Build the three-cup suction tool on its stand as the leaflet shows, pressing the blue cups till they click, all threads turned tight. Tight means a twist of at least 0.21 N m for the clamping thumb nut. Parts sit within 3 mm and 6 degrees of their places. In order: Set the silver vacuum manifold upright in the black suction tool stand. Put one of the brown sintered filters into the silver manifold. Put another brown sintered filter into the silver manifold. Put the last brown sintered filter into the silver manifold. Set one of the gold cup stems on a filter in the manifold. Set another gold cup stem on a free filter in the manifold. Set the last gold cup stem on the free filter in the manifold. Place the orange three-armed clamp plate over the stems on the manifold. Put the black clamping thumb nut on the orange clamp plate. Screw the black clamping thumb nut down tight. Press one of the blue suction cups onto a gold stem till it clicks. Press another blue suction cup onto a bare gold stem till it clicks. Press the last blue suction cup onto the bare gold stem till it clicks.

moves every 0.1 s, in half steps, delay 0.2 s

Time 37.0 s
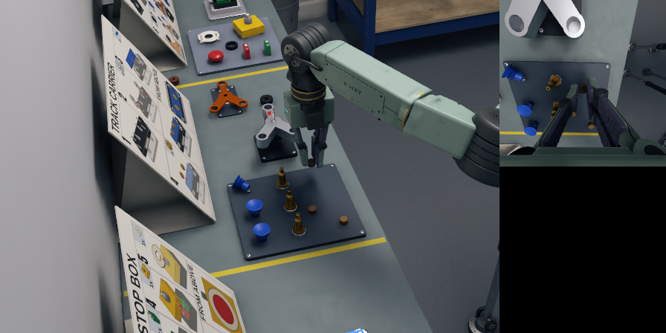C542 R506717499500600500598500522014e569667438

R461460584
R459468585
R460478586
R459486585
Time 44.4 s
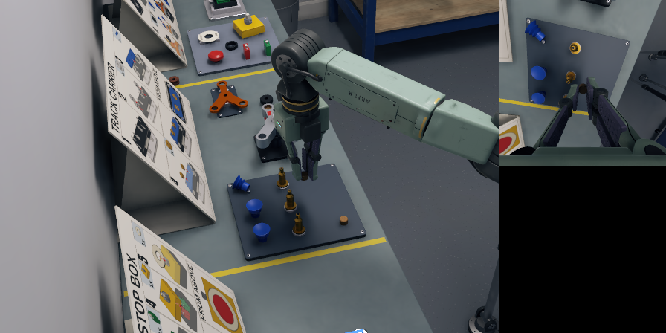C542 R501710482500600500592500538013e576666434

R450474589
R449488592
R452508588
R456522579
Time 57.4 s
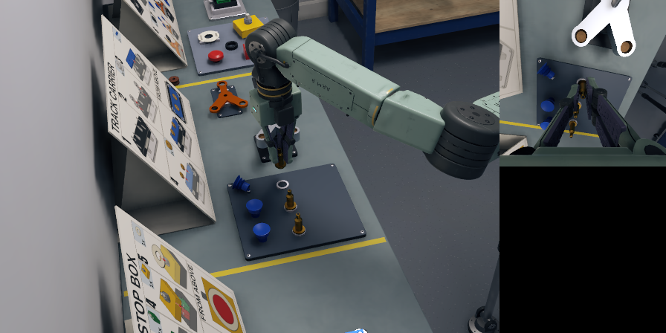C542 R492713498500600500592500539011e562669443

R490456594
R488472599
R487484600
R487500600
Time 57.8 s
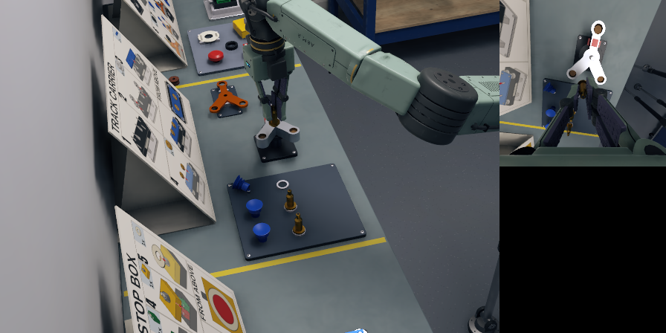C542 R490703518501600500592500539011e553663457

R488512590
R493522563
R496524538
R497516512
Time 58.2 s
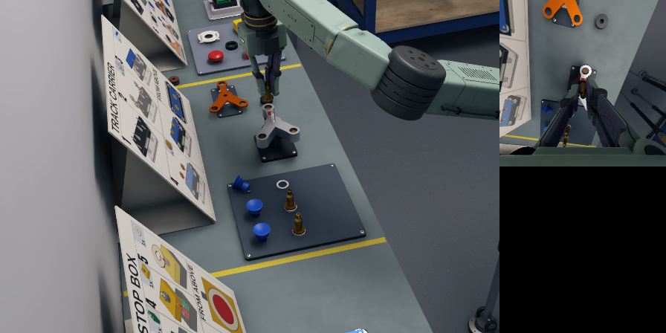C542 R488705537501600500592500539011e545663470

hold
hold
hold
R500510500500502500500
R502518499
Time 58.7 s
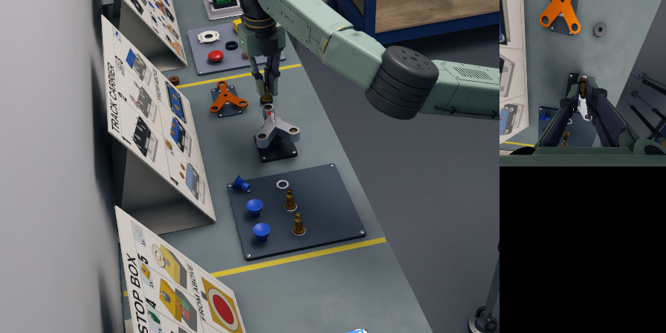C542 R488707538500600500592500539011e544663470

R502520499
R500518500
R500516500
R500514500
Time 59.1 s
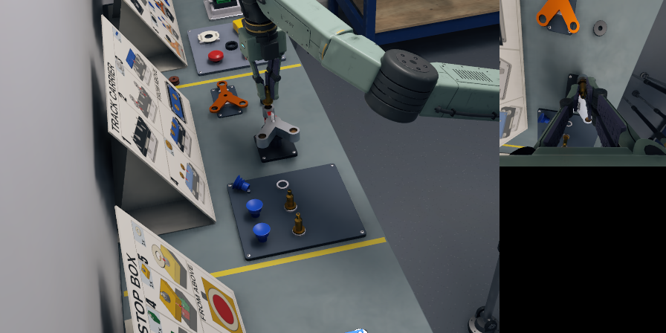C542 R488710538500600500592500538011e544665469

R500508500
hold
hold
R500500500500500500510
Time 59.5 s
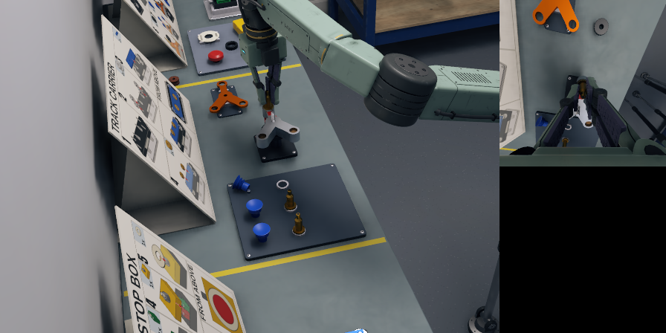C542 R488713538500600500592500538011e544666469

R500500500500500500509
hold
hold
R500498500500500500514
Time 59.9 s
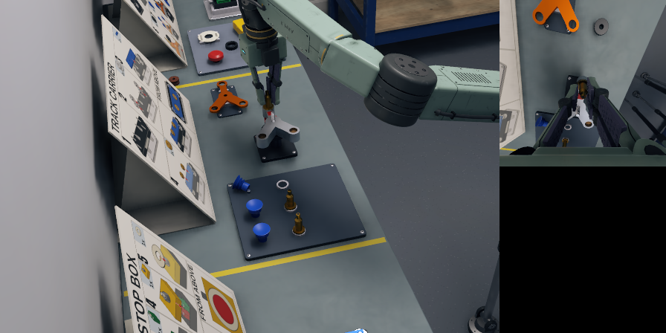C542 R488713538500600500592500538021e544666469

R500484500
R499466498
R501448493
R503442483
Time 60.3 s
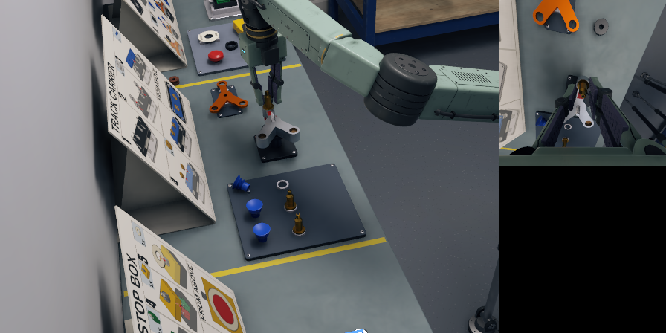C542 R488710538500600500592500538029e544665470

R505450460
R510464433
R513482413
R514500406
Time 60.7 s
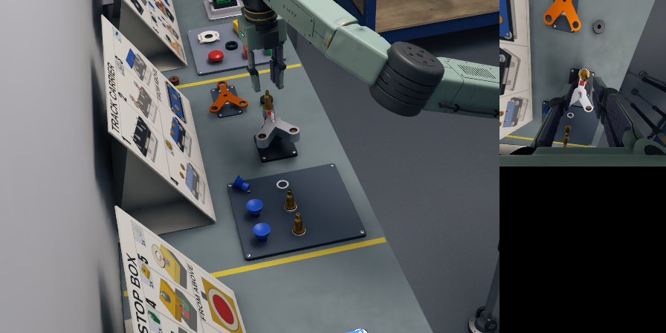C542 R489699532500600500592500538035e549660465

R512510403
R513518400
R514524402
R512528403
